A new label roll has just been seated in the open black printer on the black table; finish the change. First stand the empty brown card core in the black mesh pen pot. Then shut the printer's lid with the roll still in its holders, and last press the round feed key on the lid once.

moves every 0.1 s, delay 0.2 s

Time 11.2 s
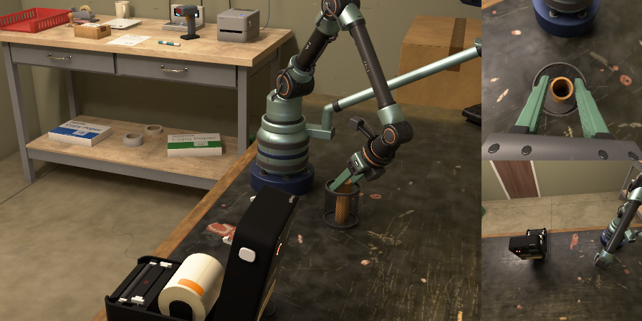C525 R560656559467578554585500552039

R496459472492512499500
R493468454488519499500
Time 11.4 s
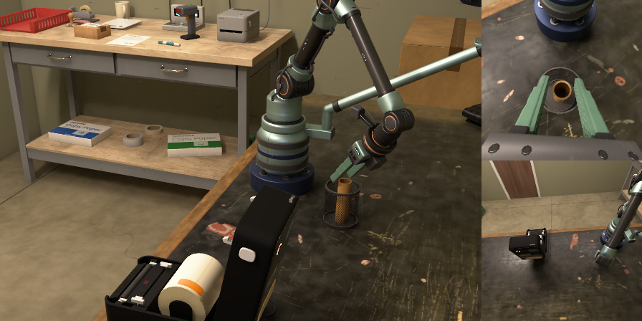C525 R560648557468578553586500551039

R491479442485523499500
R491487437483523500500
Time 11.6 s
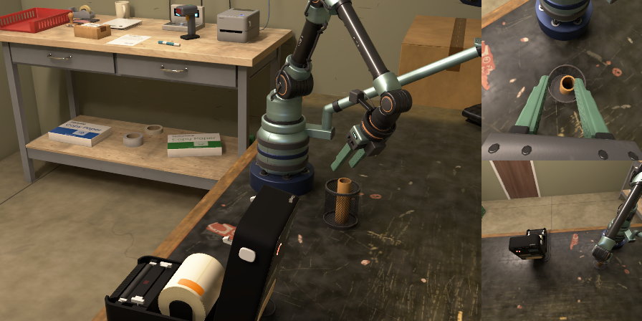C525 R559639550475583550591503541039

R491491435482523500500
R491492435482522500500
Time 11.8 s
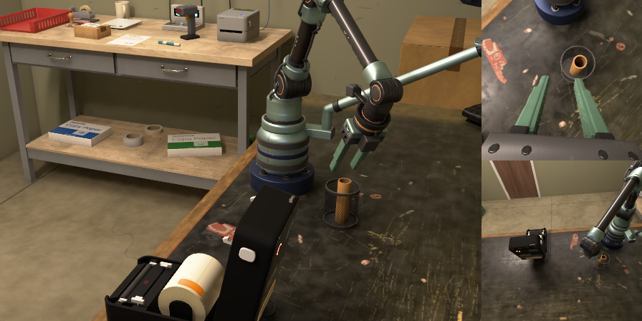C525 R556635537483588544597506525039

R490493434482521499500
R490494433481520499500
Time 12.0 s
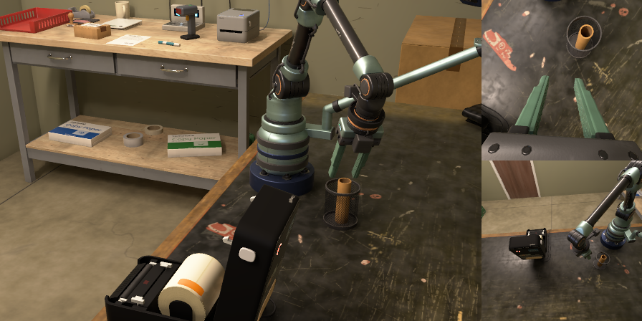C525 R554633524490593535599508508039

R489494433481519499500
R488494432482519498500
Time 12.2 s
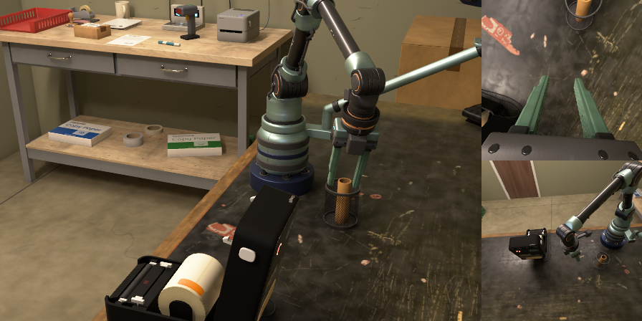C525 R551631510495597524599508492039

R486494432482519498500
R484494433482518498500
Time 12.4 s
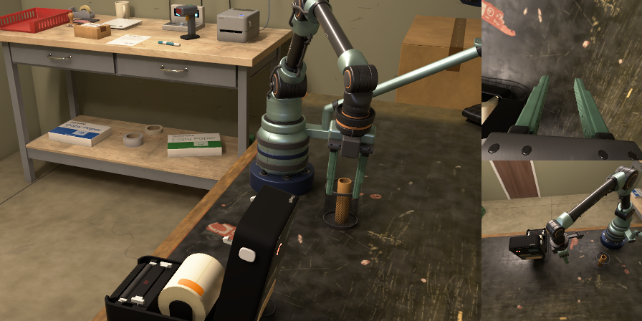C525 R548630496498599512597505477039

R481494434482517497500
R480494437482517497500
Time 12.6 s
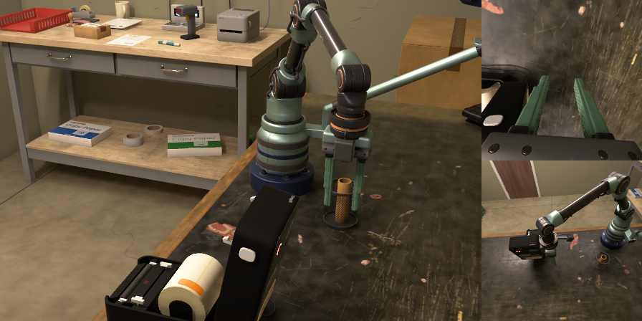C525 R545628482500600500593500464039

R481495445484515497500
R484496455487512497500
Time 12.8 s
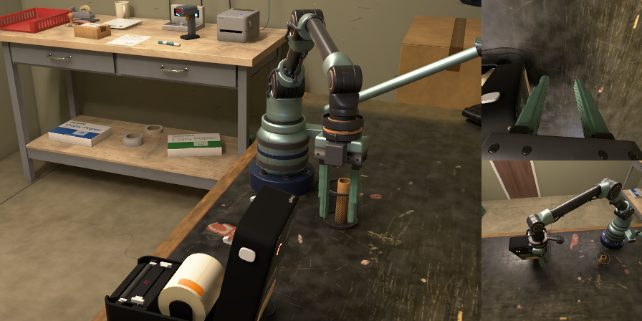C525 R541627468501599487588493453039

R488497468490508498500
R492498479493505499500
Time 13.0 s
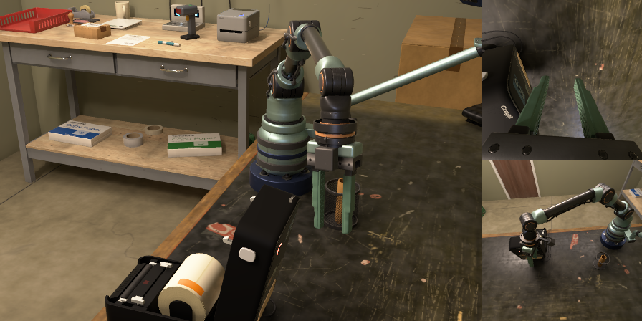C525 R537625458501597477583486445039

R496500489
hold
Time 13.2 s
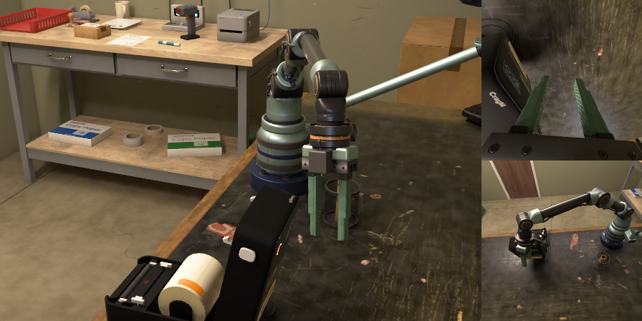C525 R535625452501596471579482442039

hold
hold
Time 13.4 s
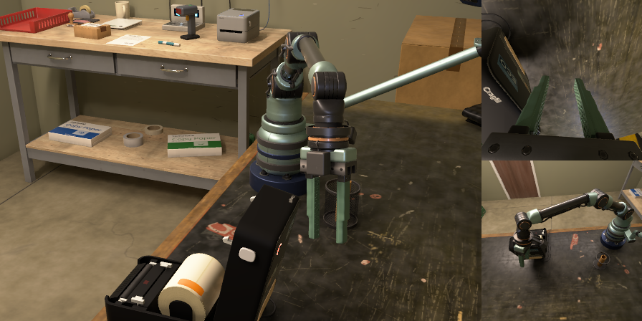C525 R535625450501595470579480441039

R496498501500501500461
R490496503500502500500
R481492507500504500500
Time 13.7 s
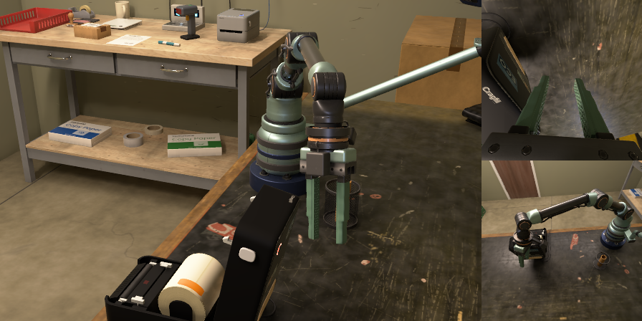C525 R534625450501595469579480442039

R473489509500505500500
R464486512500506500500
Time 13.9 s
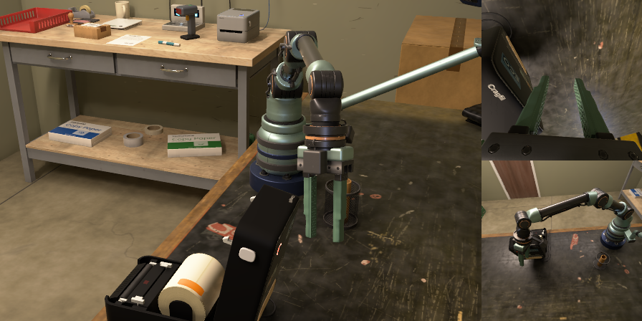C525 R533624451501595469578480440033

R458484514500508500500
R454483516500509500500
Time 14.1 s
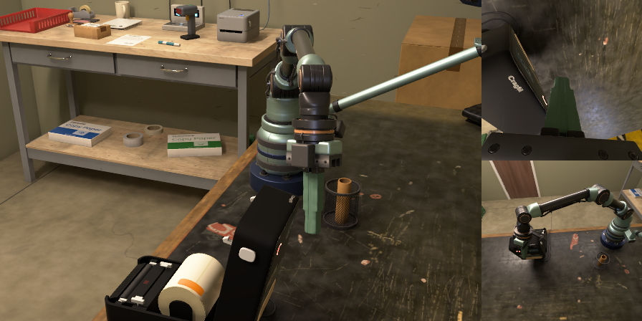C525 R527622453500595469576480438000

R450486517501510500500
R449490517501510500500
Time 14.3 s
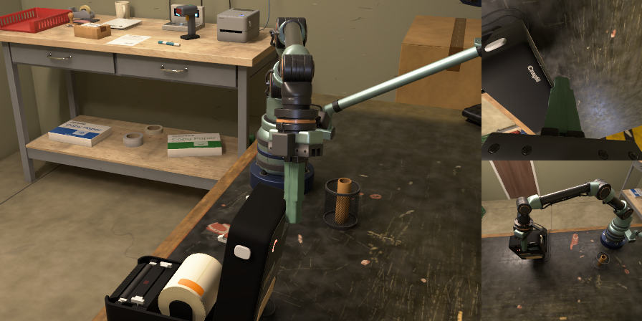C525 R519618456498595469572480434000

R449495517500510500500
R449501518500510500500
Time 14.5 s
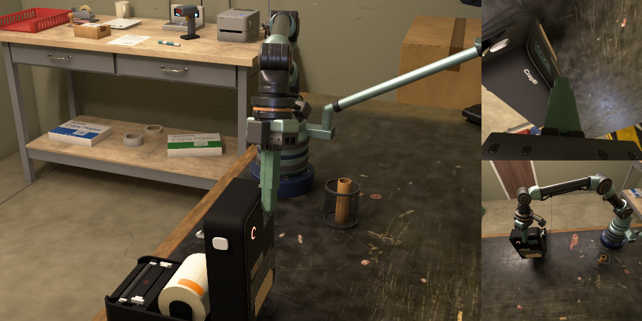C525 R508615459496595469567480429000

R449507518500510500500
R450513517500510500500
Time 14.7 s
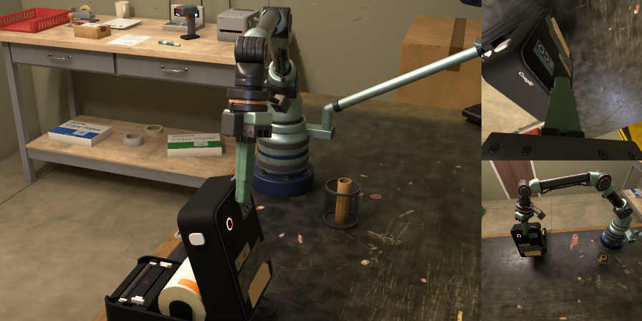C525 R498613463494595470562480424000

R451518516500509500500
R454524516500509500500
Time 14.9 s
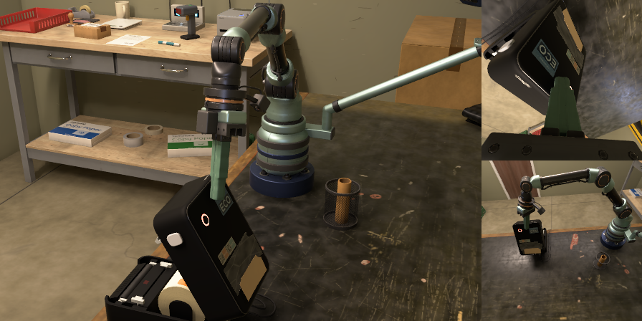C525 R487615467491595470556480419000

R457529515500509500500
R462532513500507500500
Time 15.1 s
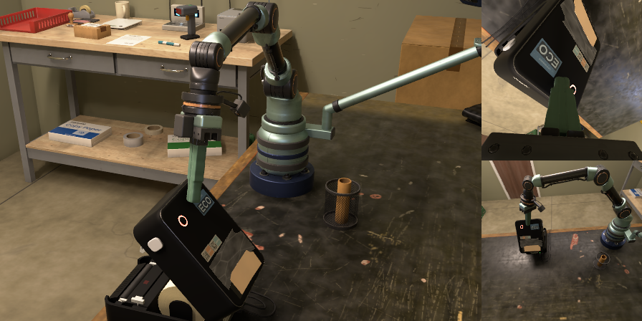C525 R477618470489595471550480416000

R468532511500506500500
R475529509500505500500
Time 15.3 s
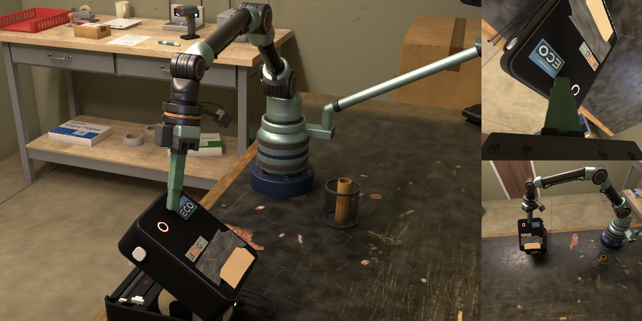C525 R468624473487595472544480413000

R481525507500504500500
R486521506
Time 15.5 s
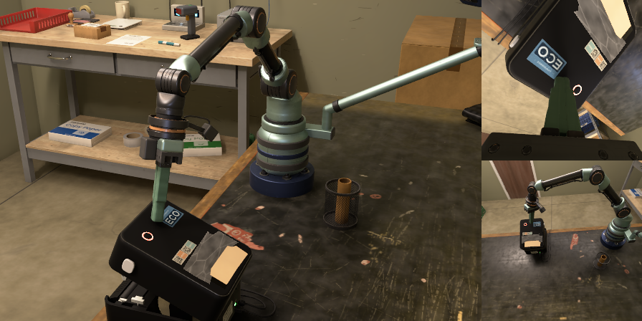C525 R461631476486595473540480411000

R490517504500502500500
R493514503
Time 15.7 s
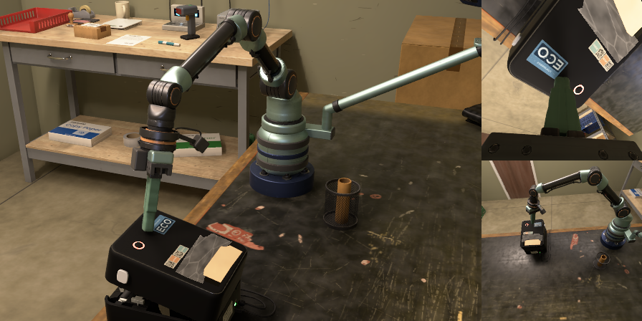C525 R457637477485595473538480409000

R494511502500501500500
R496510502
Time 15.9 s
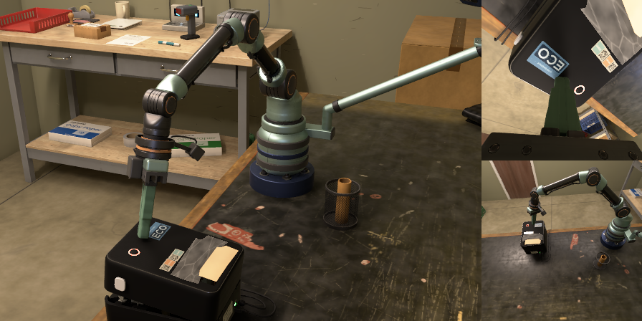C525 R455641478485595473536480409000

R496509501
R498509501
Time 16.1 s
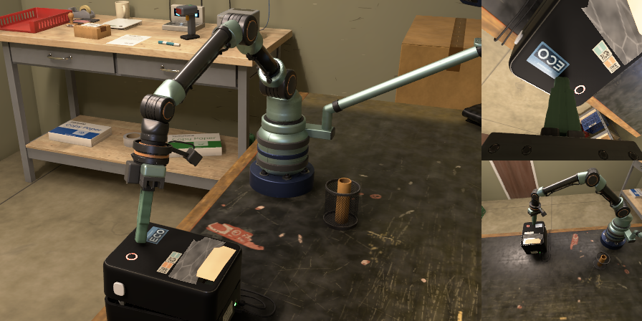C525 R454643478485595473536480409000

R499507500
R500506500
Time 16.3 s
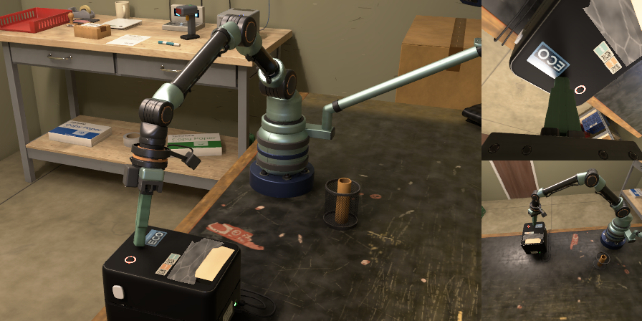C525 R453645479485595474536480409000

R500505500
hold
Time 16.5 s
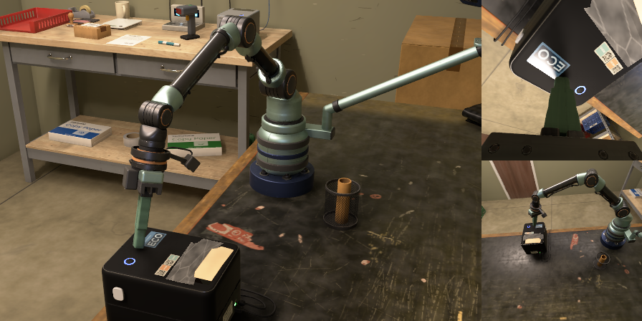C525 R453646479484595473536480409000

hold
R500499500
R500492499500499500500
R498484494501492502500
